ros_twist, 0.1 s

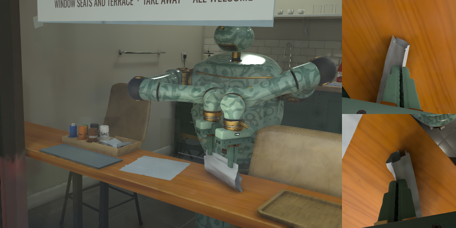R 413 -7 91, -3 3 -100, -71 70 4, 2. L 511 95 90, -3 3 -100, 70 -71 -4, 2. Base. Camera 1668 348 474, -91 -38 -19, -39 92 4

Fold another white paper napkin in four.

right_twist: {linear: {x: 0.050, y: -0.050, z: -0.043}, angular: {x: 0.22, y: 0.23, z: -0.01}}
right_gripper: {position: 0.000}
left_twist: {linear: {x: 0.045, y: -0.054, z: -0.040}, angular: {x: 0.14, y: 0.11, z: 0.00}}
left_gripper: {position: 0.006}
cmd_vel: {linear: {x: 0.000, y: 0.000}, angular: {z: 0.00}}
